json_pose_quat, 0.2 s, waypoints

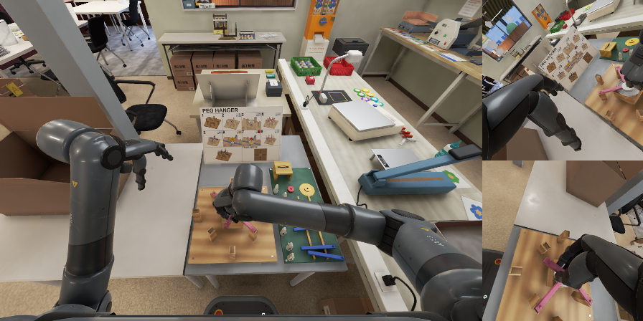R 397 35 168, -13 -23 -96, 42 87 -27, 7, tips 17 35 124, 25 59 125, 6 59 125, -13 42 56. L 459 253 343, -1 1 -100, -94 34 1, 96, tips 17 13 122, 29 -106 123, 6 -107 125, -18 -107 121. Base. Head 0 49. Camera 128 0 760, 66 0 -75, 0 -100 0
{"right": {"position": [0.397, 0.035, 0.168], "rotation": [0.038, -0.223, -0.966, 0.129], "gripper": 0.007, "thumb": [0.017, 0.035, 0.124], "index": [0.025, 0.059, 0.125], "middle": [0.006, 0.059, 0.125], "ring": [-0.013, 0.042, 0.056]}, "left": {"position": [0.459, 0.253, 0.343], "rotation": [0.003, 0.576, -0.817, -0.006], "gripper": 0.096, "thumb": [0.017, 0.013, 0.122], "index": [0.029, -0.106, 0.123], "middle": [0.006, -0.107, 0.125], "ring": [-0.018, -0.107, 0.121]}, "base": [0.000, 0.000, 0.000], "head": [-0.002, 0.848]}

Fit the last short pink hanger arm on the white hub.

{"right": {"position": [0.399, 0.077, 0.151], "rotation": [0.048, -0.323, -0.935, 0.137], "gripper": 0.000, "thumb": [0.018, 0.046, 0.120], "index": [0.025, 0.054, 0.123], "middle": [0.006, 0.055, 0.122]}, "left": {"position": [0.459, 0.254, 0.342]}}
